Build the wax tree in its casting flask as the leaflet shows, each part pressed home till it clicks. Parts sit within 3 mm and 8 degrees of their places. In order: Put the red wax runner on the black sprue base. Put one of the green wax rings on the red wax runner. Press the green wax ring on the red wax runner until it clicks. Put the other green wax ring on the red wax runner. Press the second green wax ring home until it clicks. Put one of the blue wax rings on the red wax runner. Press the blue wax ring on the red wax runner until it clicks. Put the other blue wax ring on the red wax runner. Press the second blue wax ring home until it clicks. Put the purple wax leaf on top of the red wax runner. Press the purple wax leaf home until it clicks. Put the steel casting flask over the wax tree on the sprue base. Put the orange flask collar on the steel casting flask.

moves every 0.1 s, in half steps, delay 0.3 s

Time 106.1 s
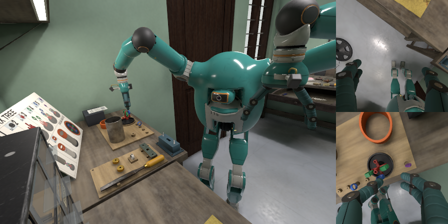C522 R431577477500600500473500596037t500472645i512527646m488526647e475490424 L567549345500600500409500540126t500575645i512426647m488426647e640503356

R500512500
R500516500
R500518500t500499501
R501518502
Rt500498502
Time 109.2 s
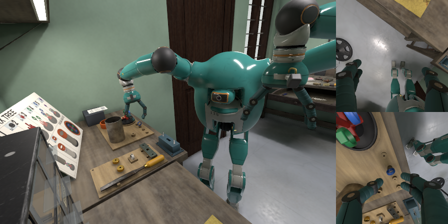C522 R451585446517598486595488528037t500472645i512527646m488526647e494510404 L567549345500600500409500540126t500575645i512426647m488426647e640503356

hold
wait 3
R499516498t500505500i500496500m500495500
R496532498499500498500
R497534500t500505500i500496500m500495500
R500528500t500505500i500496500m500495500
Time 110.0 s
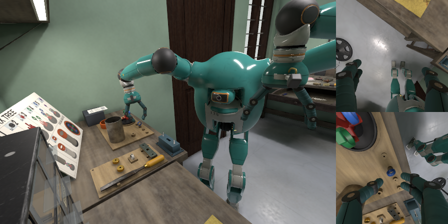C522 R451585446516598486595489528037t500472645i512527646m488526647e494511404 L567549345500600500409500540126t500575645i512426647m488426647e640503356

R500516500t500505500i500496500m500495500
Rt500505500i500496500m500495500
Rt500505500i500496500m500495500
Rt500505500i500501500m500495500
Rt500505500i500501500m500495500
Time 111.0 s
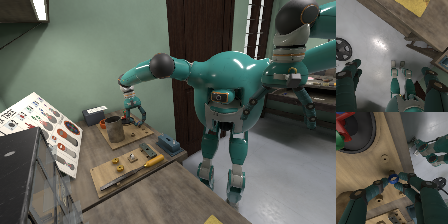C522 R450592446517598486595488528016t500484646i512522647m488512647e492515404 L567549345500600500409500540126t500575645i512426647m488426647e640503356

Rt500504499i500497499m500498499
Rt500509496i500493498m500495497
Rt500514495i500489497m500493496
Rt500509497i500492498m500496498
Rt500506498i500491497
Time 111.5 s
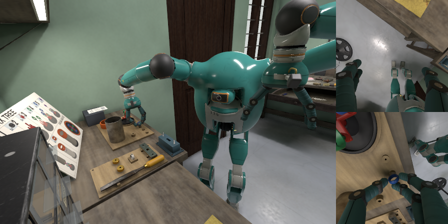C522 R450592446517598486595488528013t500484645i512522647m488506646e492515404 L567549345500600500409500540126t500575645i512426647m488426647e640503356

Ri500489497
R500498500t500505498i500488497m500499500
R500484500
R500468500e508472504
R498450501500506500500
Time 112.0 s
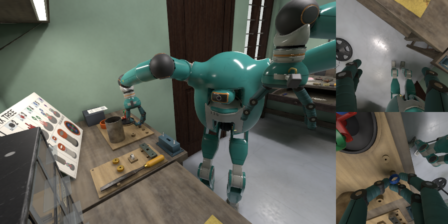C522 R450592446517598486595488528007t500488644i512522647m488501644e492515404 L567549345500600500409500540126t500575645i512426647m488426647e640503356

R495436504502514499500t500504499i500490497m500501501
R484428512502534499500t500503499i500492497m500502501
R470428520500552500500
R461444528500566500500
R455464533500572500500t500506498i500491498
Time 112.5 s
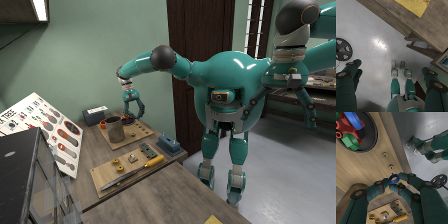C522 R449580446516598485597488520007t500487645i512521647m488501644e494508405 L567549345500600500409500540126t500575645i512426647m488426647e640503356

R450480534500574500500t500505498i500493498
R449492535500574500500
R449502535500572500500t500504499i500492498
R450508534500572500500
R452516533500574500500
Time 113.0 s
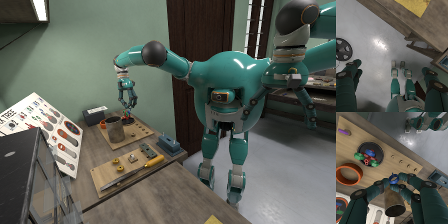C522 R437568455503598479590488458008t500487645i512521647m488502645e485504410 L567549345500600500409500540126t500575645i512426647m488426647e640503356

R457524529500572500500
R470534520500556500500
R482538513500540500500
R492534506500522500500
R497526502500508500500
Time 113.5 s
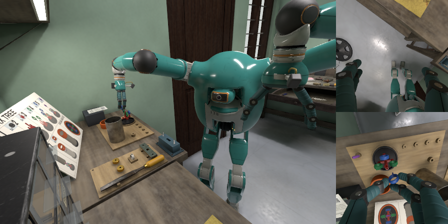C522 R424573463490598481544488411009t500486645i512521647m488502645e475511414 L567549345500600500409500540126t500575645i512426647m488426647e640503356

R500514500
hold
hold
hold
hold
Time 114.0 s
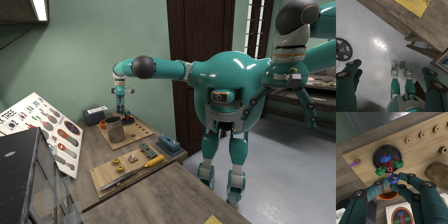C522 R423579465487598483531487406009t500486646i512521647m488502645e473516414 L567549345500600500409500540126t500575645i512426647m488426647e640503356

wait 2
R506504501505502506500
R510508503509504513500
R506508501507502510500
R497506500
R496506501
R497506500
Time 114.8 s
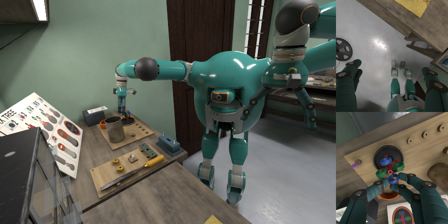C522 R424580465481597487530493405009t500486646i512521647m488502645e476518411 L567549345500600500409500540126t500575645i512426647m488426647e640503356

hold
R502504499
Re500496500
hold
hold
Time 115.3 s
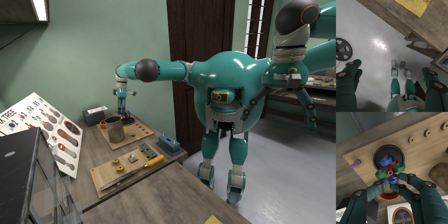C522 R423582465481597487530494405009t500486646i512521647m488502645e477519411 L567549345500600500409500540126t500575645i512426647m488426647e640503356

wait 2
Ri500494498
Rt500501500i500498500
Rt500499500i500501500m500501500
Rt500498500i500502500m500503500
Rt500497500i500503500m500504500
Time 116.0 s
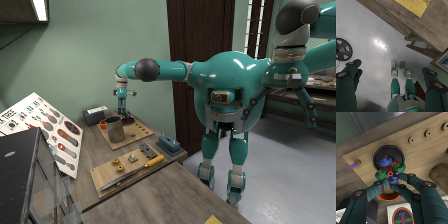C522 R423582465481597487530493405009t500486646i512521647m488502645e477518411 L567549345500600500409500540126t500575645i512426647m488426647e640503356

Rt500496500i500504500m500505501
Rt500489500i500511500m500520502
Ri500507500m500520502
Ri500503500m500517501
Ri500497499
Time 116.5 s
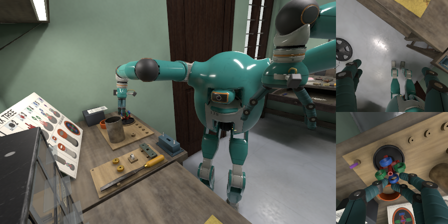C522 R423582465481597487530493405015t500482646i512524647m488505645e477518411 L567549345500600500409500540126t500575645i512426647m488426647e640503356

Rm500504500
Ri500497500
Ri500498500
hold
hold
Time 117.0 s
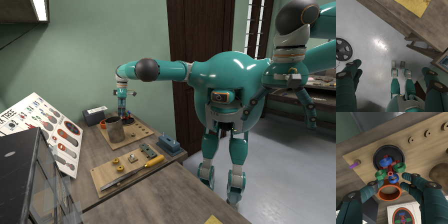C522 R423582465481597487530493405037t500473646i512528646m488526647e477518411 L567549345500600500409500540126t500575645i512426647m488426647e640503356

hold
R500496497
R502486496
R502476493502500499500
R503472490504500495500
R505476484506502488500
R509486471513502481500
R511496465517504475500
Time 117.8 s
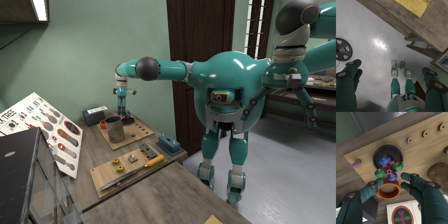C522 R423579464482598488530494405037t500473646i512527647m488526647e478517410 L567549345500600500409500540126t500575645i512426647m488426647e640503356

R510500473513504481500
R507500485509502489500
R504500495504500495500
hold
hold
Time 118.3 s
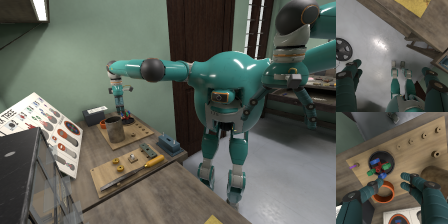C522 R426576457497600499527500404037t500473646i512527647m488526647e482519407 L567549345500600500409500540126t500575645i512426647m488426647e640503356

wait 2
R499504498499500498500
R497508500
R497508500
R500508500
R500510500
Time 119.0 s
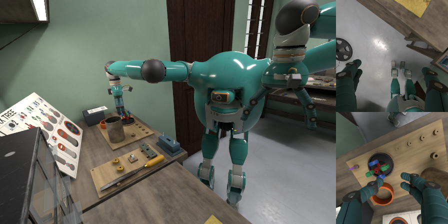C522 R427576457500600500527500404037t500473646i512527647m488526647e483519407 L567549345500600500409500540126t500575645i512426647m488426647e640503356

R500510500
R500514500t500499500
R500516500
R500518497
R500518497t500497501
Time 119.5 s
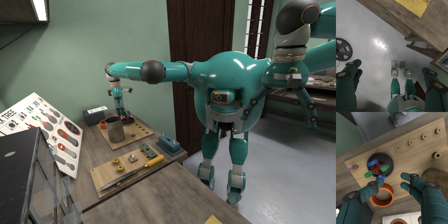C522 R426578457500600500527500404036t500474645i512527647m488526647e482520407 L567549345500600500409500540126t500575645i512426647m488426647e640503356

R500518497496500498500t500496502
hold
Rt500496502
Rt500495502
Rt500495503
hold
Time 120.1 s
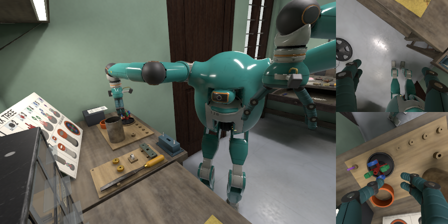C522 R426578457499600501527502404035t500474644i512527647m488526647e483521407 L567549345500600500409500540126t500575645i512426647m488426647e640503356

Rt500495503
R500518500
R500516500
R500504500496500498500
R501490502499500498500
R500478503t500495502
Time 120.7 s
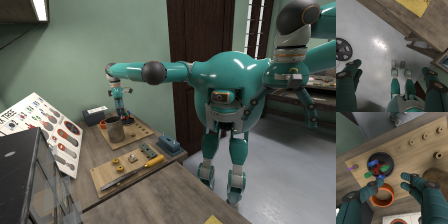C522 R426578457499600502527502404036t500473645i512527647m488526647e483521407 L567549345500600500409500540126t500575645i512426647m488426647e640503356

R499470506497500500500t500501500
R496476525489498498500t500503499
R491486546478496497500t500504498
R486498569471496494500
R483506585469496495500e404454592
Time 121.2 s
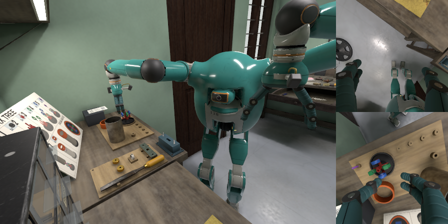C522 R426574458500600500527500404040t500469647i512527647m488526647e482519407 L567549345500600500409500540126t500575645i512426647m488426647e640503356

R482512590469496495500e404464605
R485516585470496497500e415476611
R487524574475498496500
R488530558478498497500
R491532539483498497500
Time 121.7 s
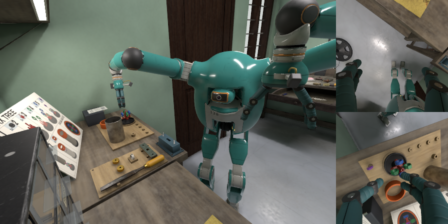C522 R422574478505596473530473409037t500473645i512527647m488526647e461508428 L567549345500600500409500540126t500575645i512426647m488426647e640503356

R495534524489498498500
R498530511
R500524503
R502512499500500500500
R501504502
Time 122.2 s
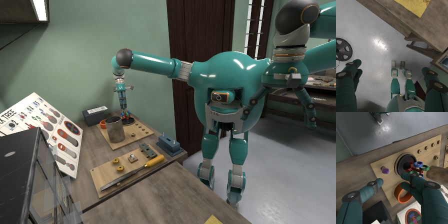C522 R420582489509590457531457416037t500473645i512527647m488526647e447508450 L567549345500600500409500540126t500575645i512426647m488426647e640503356

hold
R500500500
hold
hold
hold
R503518500500506500500t500505500i500495500m500495500
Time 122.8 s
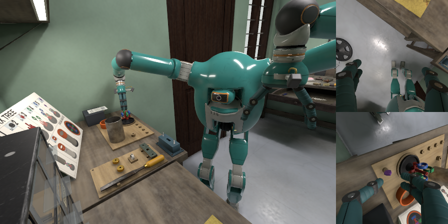C522 R420585489509590457531456416037t500473645i512527647m488526647e447509451 L567549345500600500409500540126t500575645i512426647m488426647e640503356

R503536500500512500500
R503538500t500505500i500495500m500495500
R500530500t500505500i500495500m500495500
R500516500t500505500i500495500m500495500
R500506500t500505500i500495500m500495500
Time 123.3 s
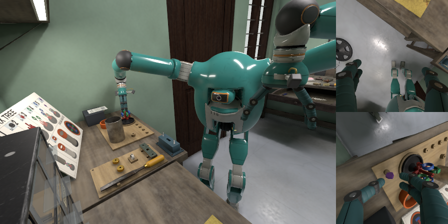C522 R421590489506590456527456414029t500477645i512523647m488523647e446510451 L567549345500600500409500540126t500575645i512426647m488426647e640503356

Rt500505500i500495500m500495500
Rt500505500i500495500m500495500
Rt500505500i500499500m500495500
Rt500499500m500495500
Rt500499500i500500499m500495500
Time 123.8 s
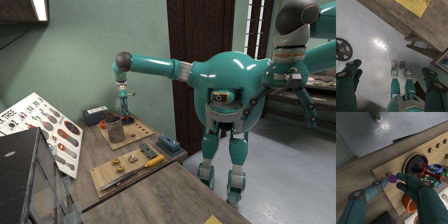C522 R421593489506590457527457414016t500483645i512517647m488516647e445511452 L567549345500600500409500540126t500575645i512426647m488426647e640503356

Rm500495500
R498500501m500495500
Rm500495500
Rt500504498i500498499m500499499
Rt500507497i500495498m500497498
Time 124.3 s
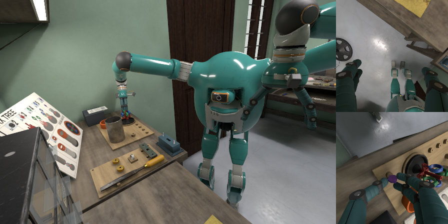C522 R421593489506590457527457414013t500483646i512517647m488509647e445511452 L567549345500600500409500540126t500575645i512426647m488426647e640503356

Ri500495499
R501500502t500505499i500495499
hold
Ri500493498
R500498500i500492498m500499500
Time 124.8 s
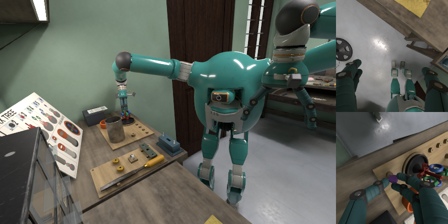C522 R421593489506590457527457414008t500486644i512518647m488505645e445511452 L567549345500600500409500540126t500575645i512426647m488426647e640503356

R500484500t500505498
R500468500m500498500
R500450497t500506498
R502436489i500491497m500498499
R509432469t500506498
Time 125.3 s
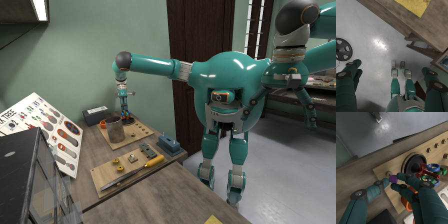C522 R421590490506590457527457414007t500486645i512518647m488504645e446511452 L567549345500600500409500540126t500575645i512426647m488426647e640503356

R515438447i500490497e541448458
R520458436t500507498m500499500e546450454
R519476434500498500500t500507497i500489496e544470448
R516490441
R513498451t500508497m500498499
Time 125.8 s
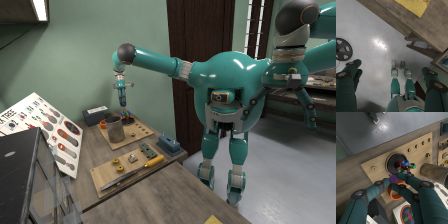C522 R423574481506590457527457414006t500487645i512518647m488502644e452502444 L567549345500600500409500540126t500575645i512426647m488426647e640503356

R509504469500500500500i500488496
R504508482
R501506492
hold
Rt500508497i500487496
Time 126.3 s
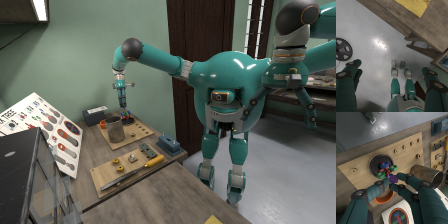C522 R427572469506590457528457414004t500488645i512518647m488500644e461498433 L567549345500600500409500540126t500575645i512426647m488426647e640503356

Rm500499500
Rt500509496i500487495
Ri500486495m500498499
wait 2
R502502503500496500500t500510496
R503504508500492500500i500485494
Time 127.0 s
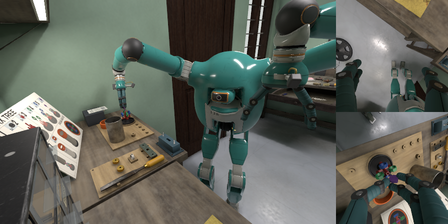C522 R427573468506590457528457414004t500488645i512518647m488499644e461499432 L567549345500600500409500540126t500575645i512426647m488426647e640503356

R501506504
R499506498
R498506497
R498506497
R499504498
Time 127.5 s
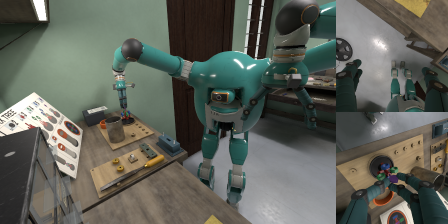C522 R427574469508590457531457415003t500488645i512518647m488499643e461499433 L567549345500600500409500540126t500575645i512426647m488426647e640503356

R500504500
hold
R501502502
hold
hold
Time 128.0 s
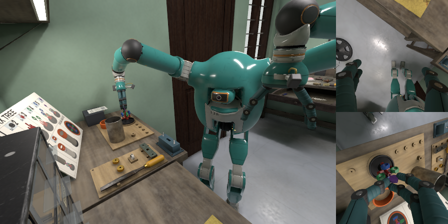C522 R427575468508590457531457415003t500488645i512517647m488499643e460500433 L567549345500600500409500540126t500575645i512426647m488426647e640503356

hold
Rt500505499i500492498
Rt500499500i500499500m500499500
Rt500499500i500501500m500502500
R500498500t500498499i500503499m500504500
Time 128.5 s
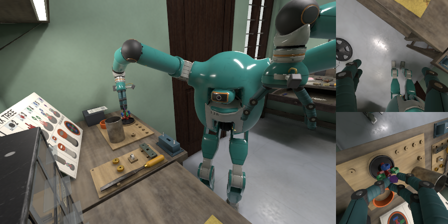C522 R427575468508590457531457415003t500488645i512518647m488499643e460500433 L567549345500600500409500540126t500575645i512426647m488426647e640503356

Rt500497499i500504499m500505500
Rt500492500i500508500m500514502
Rt500487500i500511500m500522503
Ri500506500m500521503
Ri500501500m500515502
